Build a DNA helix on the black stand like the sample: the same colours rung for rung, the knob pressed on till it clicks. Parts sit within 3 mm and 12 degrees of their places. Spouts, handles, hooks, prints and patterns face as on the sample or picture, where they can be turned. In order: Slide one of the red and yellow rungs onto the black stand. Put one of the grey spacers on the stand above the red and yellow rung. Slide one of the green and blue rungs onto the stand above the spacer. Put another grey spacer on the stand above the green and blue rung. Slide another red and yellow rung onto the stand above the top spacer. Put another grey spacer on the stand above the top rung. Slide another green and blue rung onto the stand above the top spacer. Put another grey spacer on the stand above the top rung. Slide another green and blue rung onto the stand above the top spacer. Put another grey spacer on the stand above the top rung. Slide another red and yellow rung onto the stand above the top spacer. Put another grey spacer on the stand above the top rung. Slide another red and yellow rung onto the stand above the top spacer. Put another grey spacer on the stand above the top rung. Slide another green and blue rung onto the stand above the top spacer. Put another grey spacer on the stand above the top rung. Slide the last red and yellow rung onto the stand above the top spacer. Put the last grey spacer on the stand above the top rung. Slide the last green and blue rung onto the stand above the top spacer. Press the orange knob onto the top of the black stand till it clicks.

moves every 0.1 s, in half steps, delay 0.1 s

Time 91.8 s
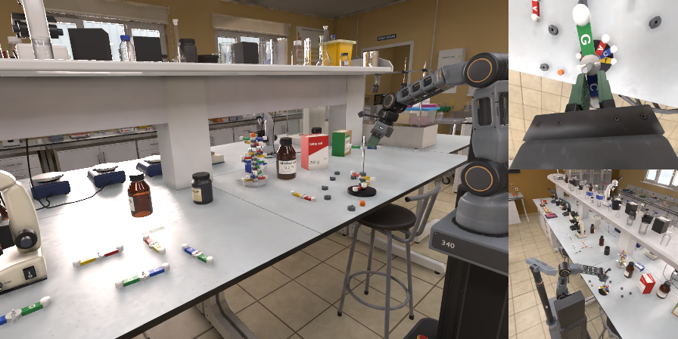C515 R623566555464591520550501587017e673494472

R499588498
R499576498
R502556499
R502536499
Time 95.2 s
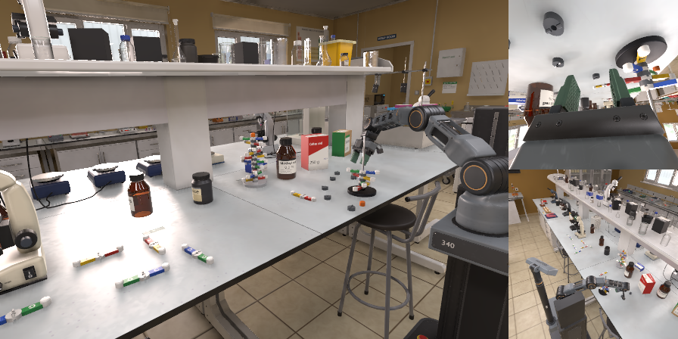C515 R623593598454586478542499409050e664534528

R459512582498574536500
R462514590502574536500
R464514595506574534500
R467514598511572532500
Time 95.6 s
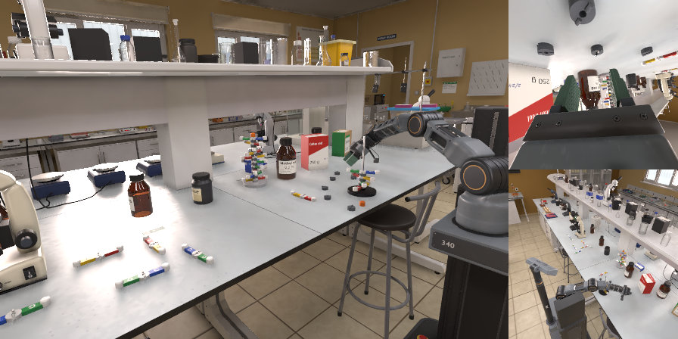C515 R614596615430571506490498401050e665540531

R473516591516570528500
R483520572515564520500
R490524550512554512500
R496524528508536508500
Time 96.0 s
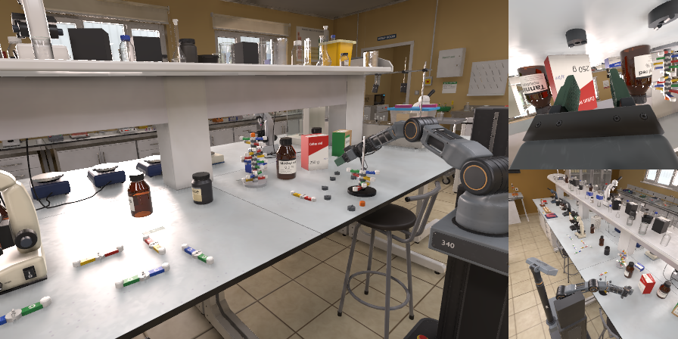C515 R608599633430554547444498417050e662545532

R498524512505522502500
R502514504
R500506500
hold
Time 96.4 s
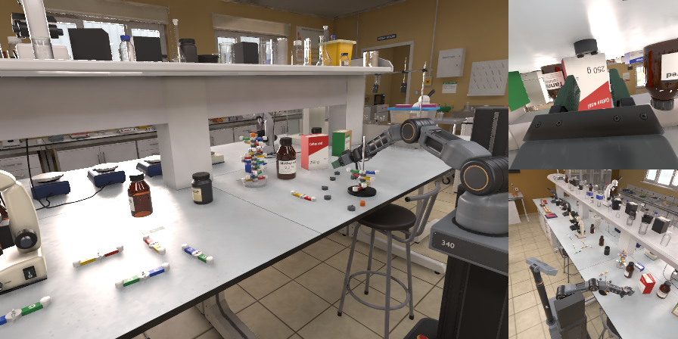C515 R607604637438549561429498429050e659545532

hold
R500514500
R500528500
R500534500
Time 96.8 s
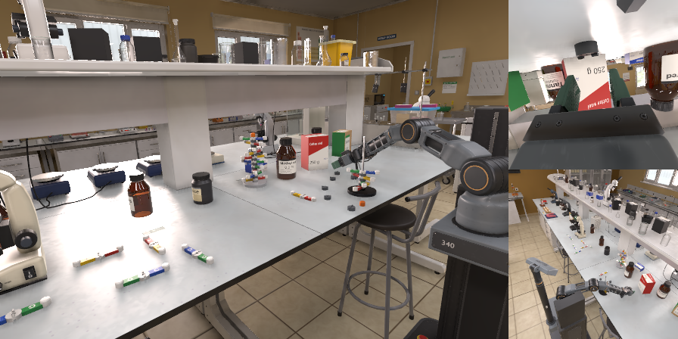C515 R607605637438549561429499429050e659546532

R500528500
R499522498
R500516500500500500460
R500508500500500500460
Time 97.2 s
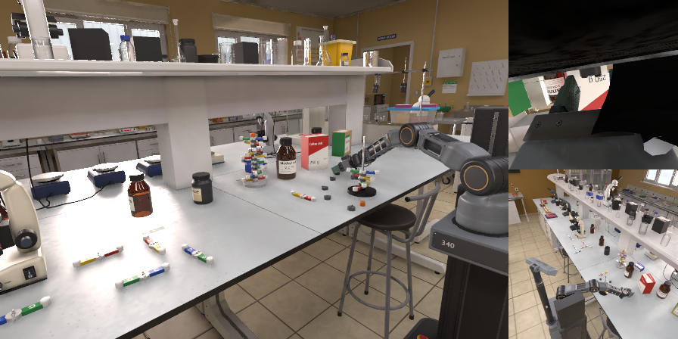C515 R607611637438549561429499429050e659550533

R500502500500500500460
R500500500500500500460
R499500498500500500465
hold
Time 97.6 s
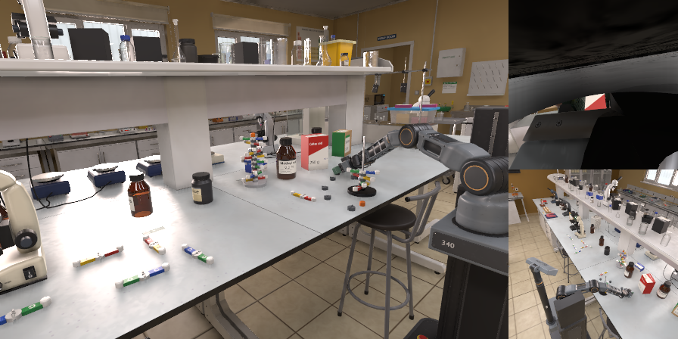C515 R607612637438549561429499429029e659551534

R500496500
R502480499500498500500
R501456493500496500500
R503432471500492500500
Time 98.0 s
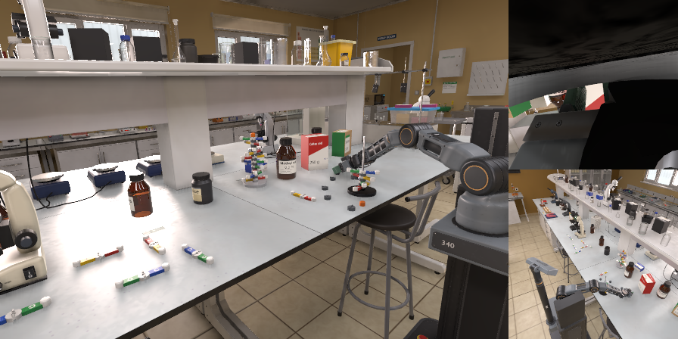C515 R607611637438549561430499429029e659549533

R504418446500486500500
R506414426500482500500
R505416413498482501500
R506422406497482499500
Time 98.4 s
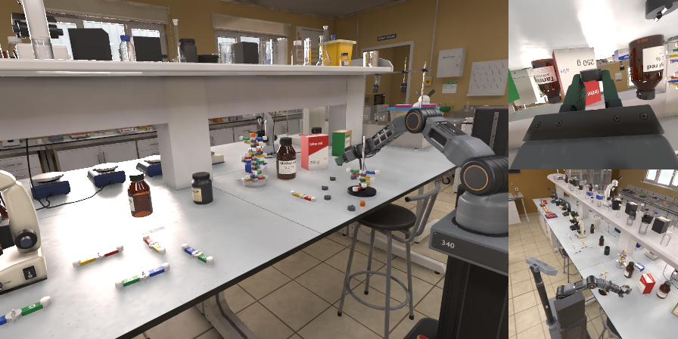C515 R608594627433549555436499423029e661532526

R507422404499482498500
R507422402500480500500
R507422402498480501500
R507422402498480501500
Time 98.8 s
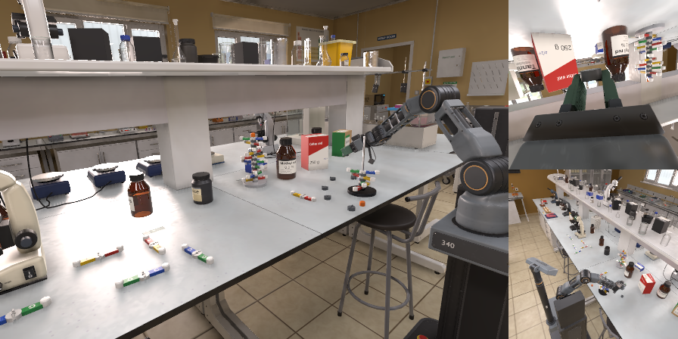C515 R610578607426549546447499415029e665513512

R507422402500480500500
R507422402500478500500
R507422402499478498500
R508422399499480498500
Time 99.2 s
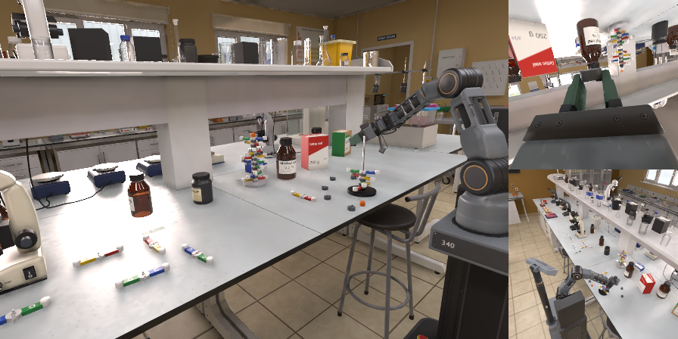C515 R612561586420549535459499409029e670501494

R508424399498480501500
R506438406498480501500
R506460422500480500500
R503490451500486500500
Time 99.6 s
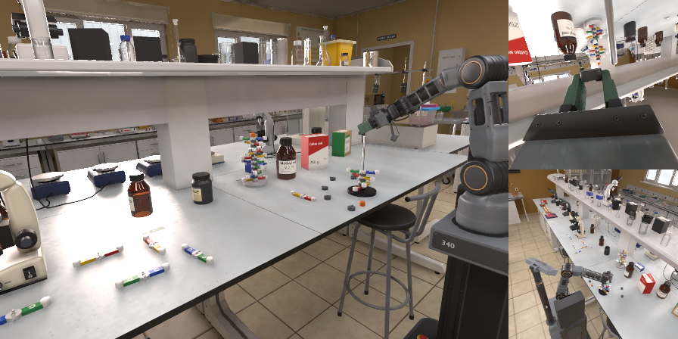C515 R614546565416550523472499404029e674494476

R500514478500492500500
R498518496
hold
hold
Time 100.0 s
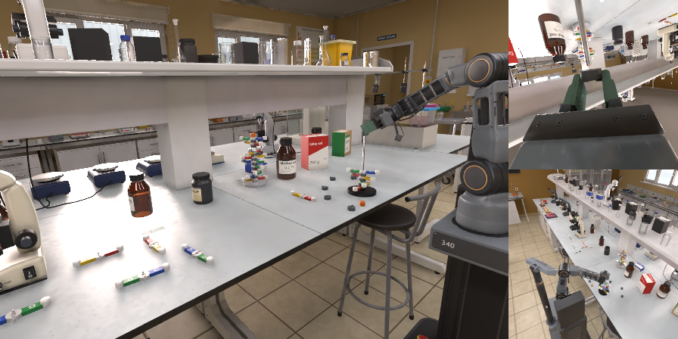C515 R614546559415550518479499402029e675494472

hold
hold
R500502500
R498504501499498498500
R498508501
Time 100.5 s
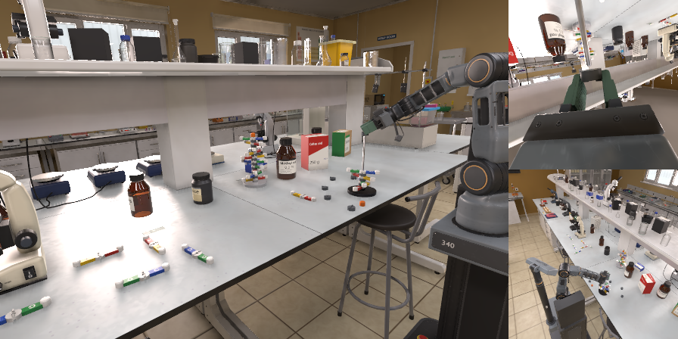C515 R614546559415550518479499402029e675494472

R500510500
R500512500
R500512500
R500512500
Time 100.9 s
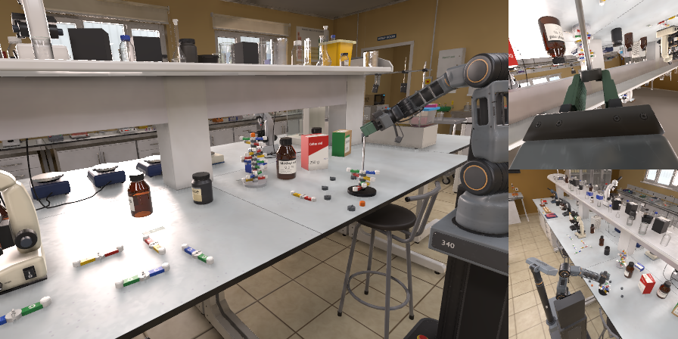C515 R614548559415550517480499402029e675494473

R500510500
R500508500
hold
hold
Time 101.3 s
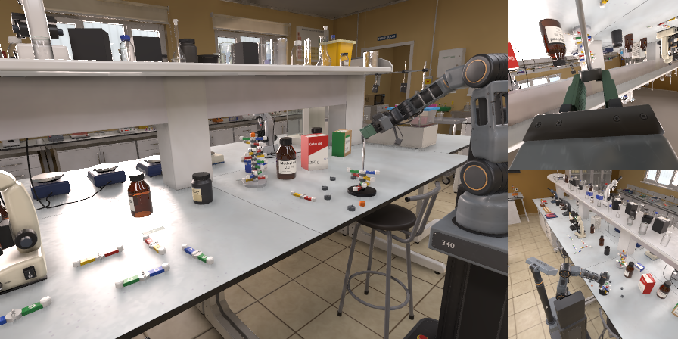C515 R614551559415550517480499402029e674494474

hold
R500514500
R500532500
R500558500
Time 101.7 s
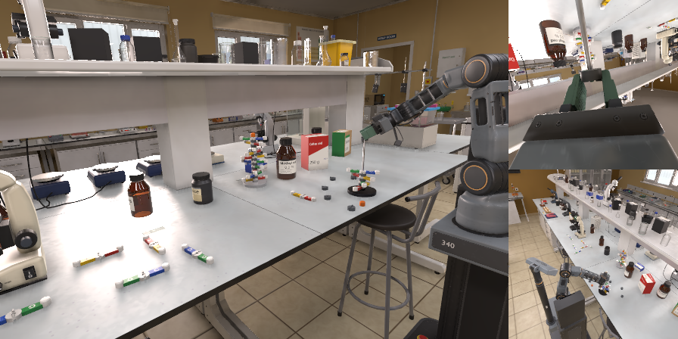C515 R614553559415550517480499402029e674494474

R500580500
R500596500
R500600500
R500590500
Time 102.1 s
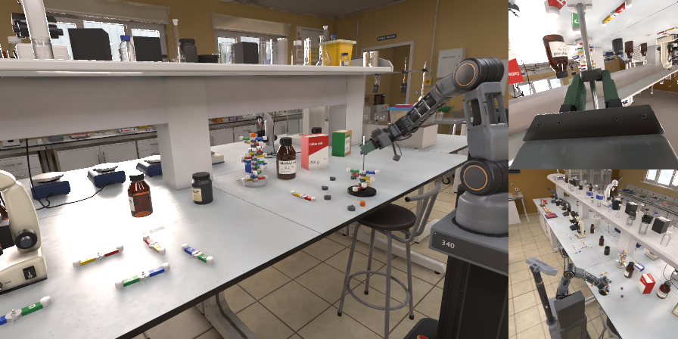C515 R614570559415550517480499402029e673496482

R500572500
R501548497
R501530497
R500518500
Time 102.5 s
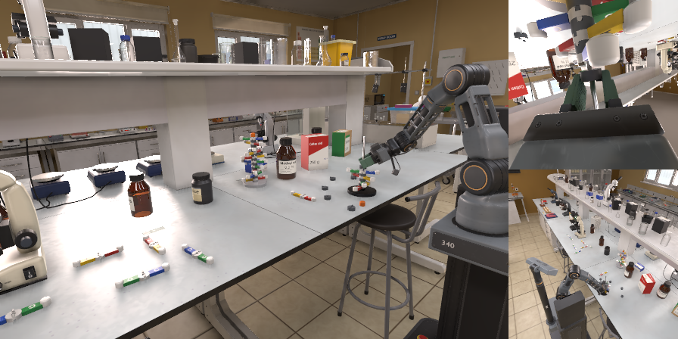C515 R614584559415550517480499402029e671500491

R500510500498500501517
hold
hold
hold
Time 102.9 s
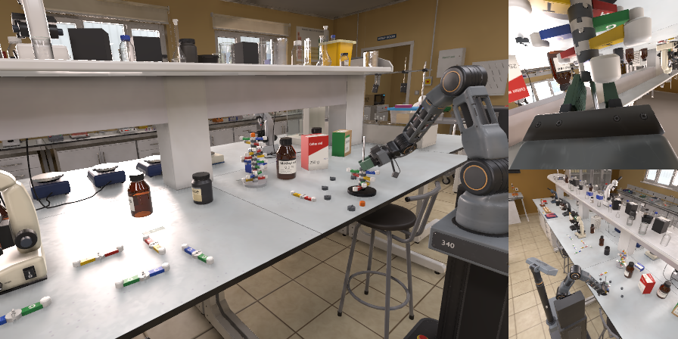C515 R614586559415549517480499402031e670500493

hold
hold
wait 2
R515486494501500497495
R532474482499498492500
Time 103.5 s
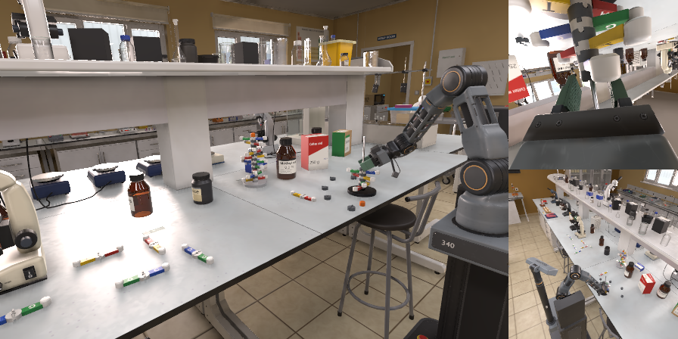C515 R614586559415549517480499402046e670500493

R546470448497486482500
R551474416497472471500
R550482392497456467500
R545490379499446468500
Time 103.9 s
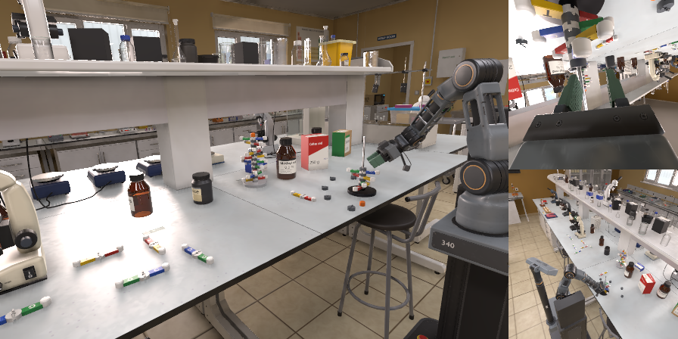C515 R623580549421560508489499401041e674496481

R534496375502438469500
R526498374506434467500
R512500378510430468500
R495502385514428470500
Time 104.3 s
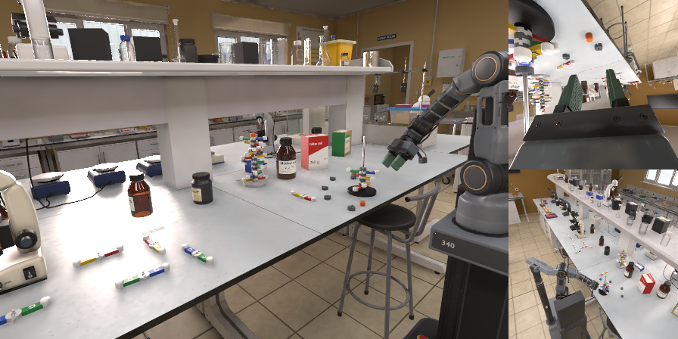C515 R631579523440577480532500405041e677493465

R475502398515428474500
R459502413517430478500
R441504427518434482500
R424504438520438485500
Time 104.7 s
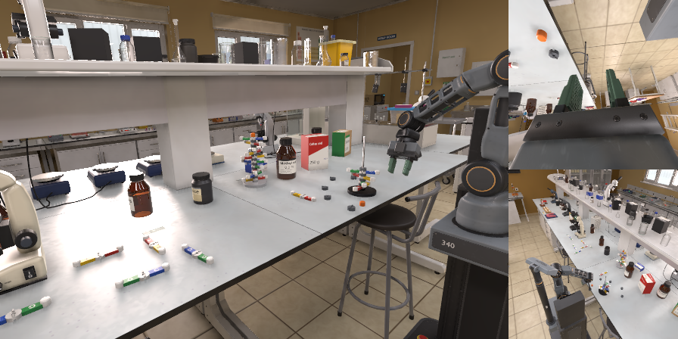C515 R627580501471590467574499432041e681493455

R408506452520440490500
R396506459520440492500
R384508462522442495500
R377508465523444497500
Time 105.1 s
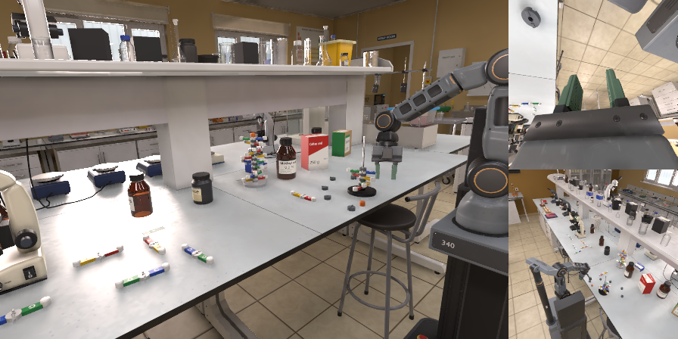C515 R610581491494596474596498471041e675493462

R374508468522448500500
R372510469520450502500
R371512467521452504500
R371512465519452505500
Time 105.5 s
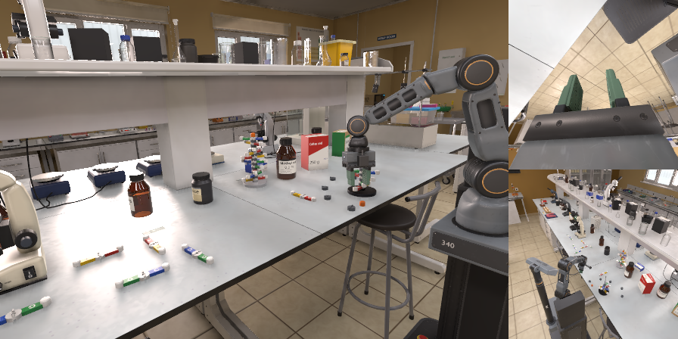C515 R584582484502599490600498509041e655496467

R372512458518454508500
R374512453519456509500
R377514445520456511500
R381516437518458512500
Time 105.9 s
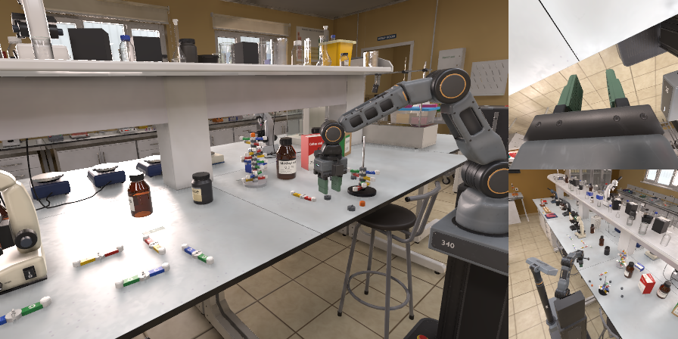C515 R557584476499600505591499541041e636505465

R383518428517460515500
R388518419518460516500
R396518411516460517500
R405518408516462517500
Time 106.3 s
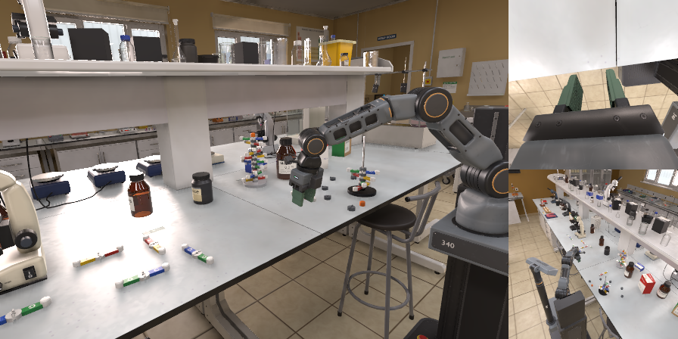C515 R533587461487598516575499566041e621517458

R416518414514464518500
R429516423512464519500
R452510447509470516500
R474506468505478513500
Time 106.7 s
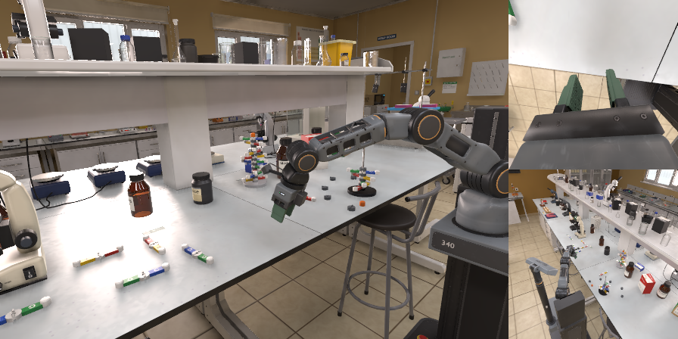C515 R515591444470593521555499583041e612530449

R489502485503488507500
hold
R499500498
hold
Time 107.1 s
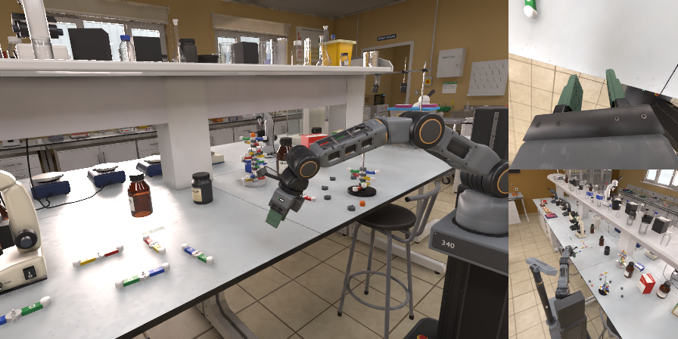C515 R512591440463591520547499588041e611531447

B501500500
B507500497
B519500493
B533500487
B544499480
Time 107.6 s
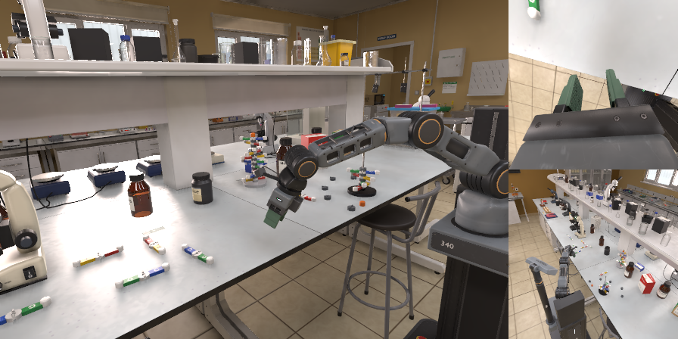C515 R509591438463591520547500588041e608531445

B553498476
R498502501 B559498476
B563498477
B563498477
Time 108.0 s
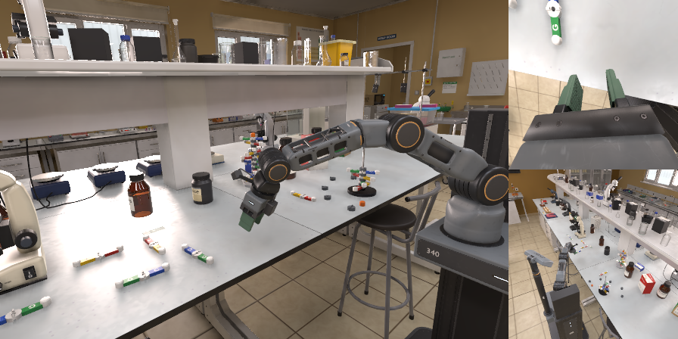C515 R490591436464591522552499585041e590531437

B559498479
B552499483
B542499486
B531499489
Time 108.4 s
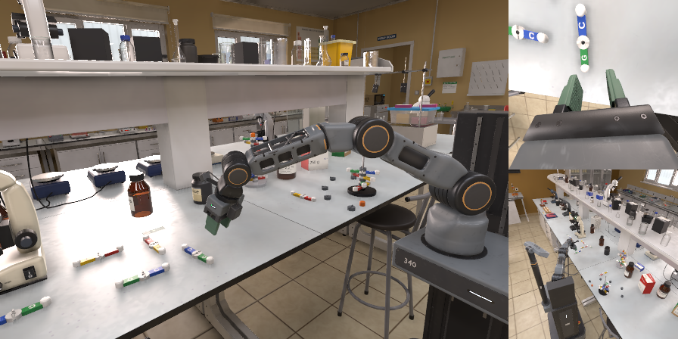C515 R468592433466591525557499582041e568531428

B518499494
hold
hold
hold
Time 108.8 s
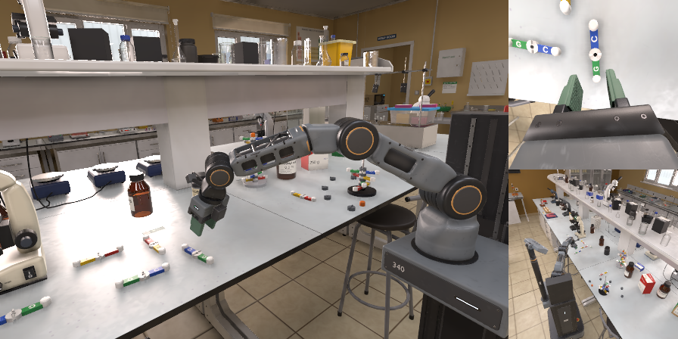C515 R460592433467591525559499581041e560531426

hold
hold
hold
R496516505500504500500 B500500500
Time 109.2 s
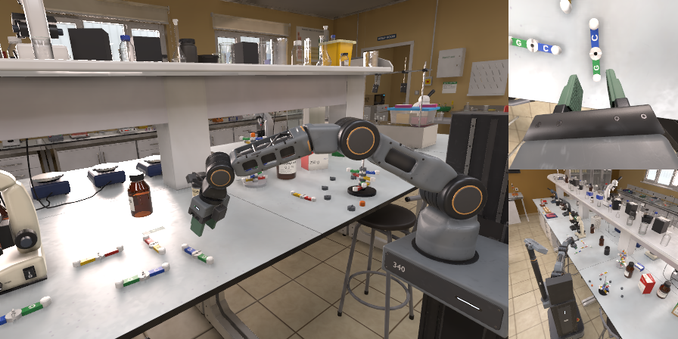C515 R460592433467591525559499581041e560531426

R491536508500508500500
R487554513500512500500
R485560514498514501500
R489552509498510501500
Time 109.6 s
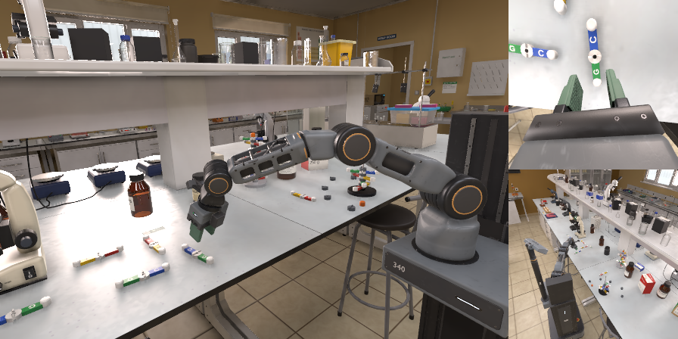C515 R459598434468591527563499578041e557536426

R496536505
R500516500
hold
R500500500
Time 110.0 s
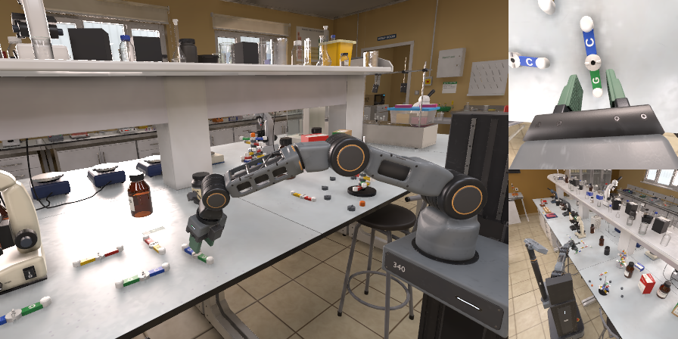C515 R457606436469591528567500575041e555541426

hold
R500502500
R500514500
R500528500
R500532500
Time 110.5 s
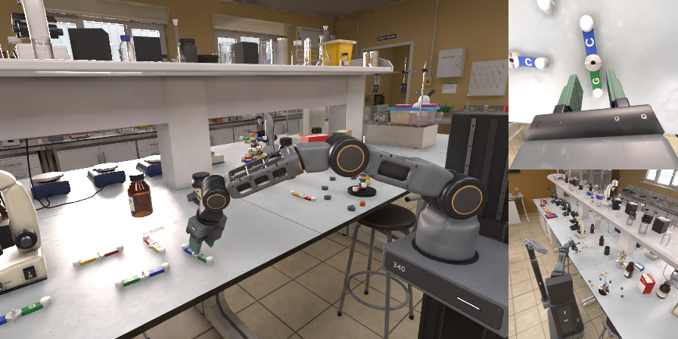C515 R457608435469591528567500575041e555542426

R500530500
R500522500
R500516500500502500460
hold
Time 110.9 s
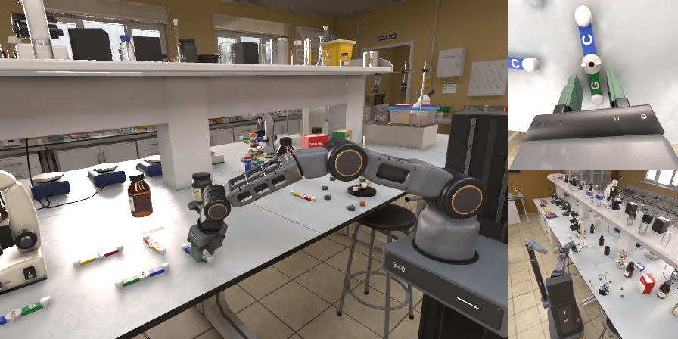C515 R457614436469591528566500575041e554544426

hold
R500500500
hold
hold
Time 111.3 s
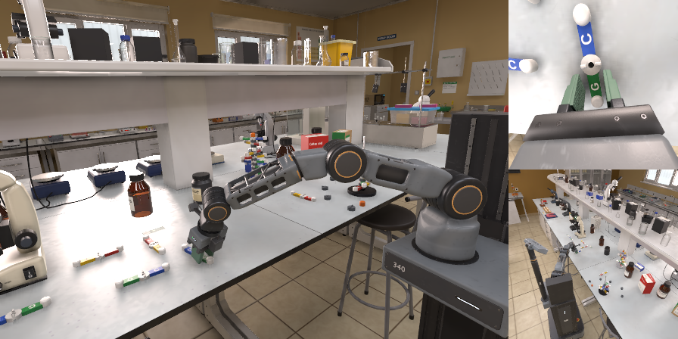C515 R457615436469591528567500574028e553545426

hold
hold
R501496502
R502478503500504500500
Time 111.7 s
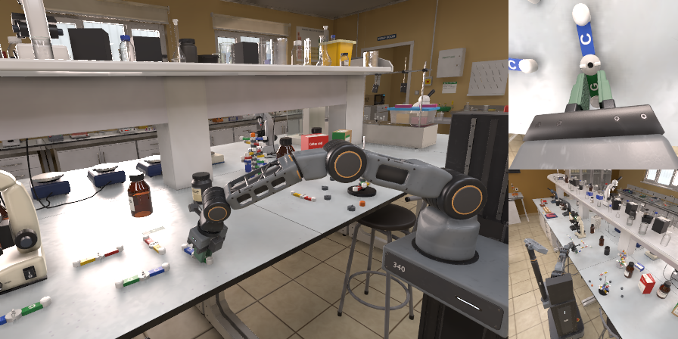C515 R457615436469591528567500574017e553545426

R510456508500512500500
R531436528499532498500
R557426552499552498500
R576428568496558498500
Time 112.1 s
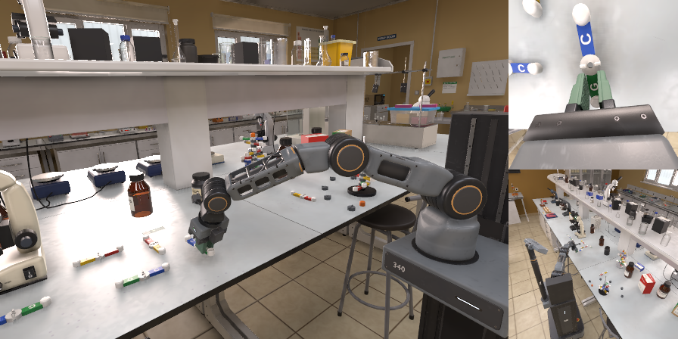C515 R460607438473591531575500566017e556540427

R587434574496558498500
R591438578498556497500
R592440580498556497500
R593440581497558499500
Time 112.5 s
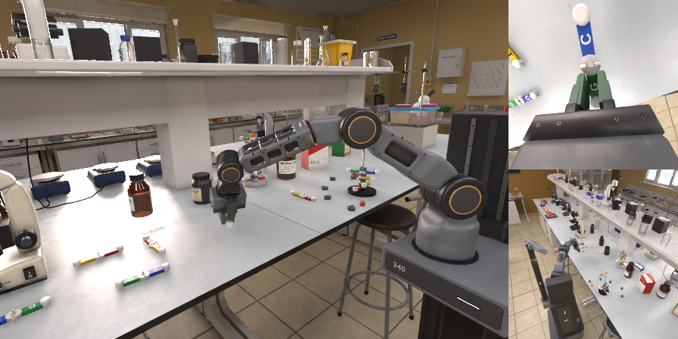C515 R477592454488592538596500530017e565524432

R593440581497558499500
R592442580497558499500
R593442577497558499500
R593442577497560499500
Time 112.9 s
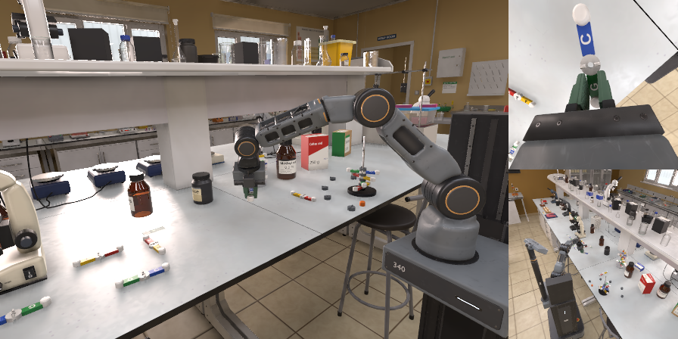C515 R497579471504593537599500488017e576513438

R591442578497560499500
R591442578496560500500
R591440578496560500500
R591440578498560501500
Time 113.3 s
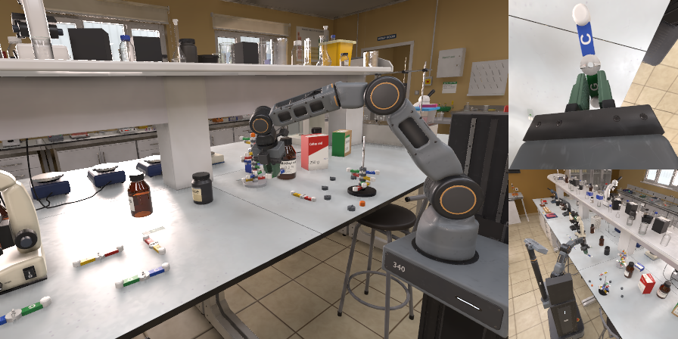C515 R516567487518594530585500447017e586507444

R591442578498558501500
R590442576498556501500
R590440576498556501500
R589442577499556503500
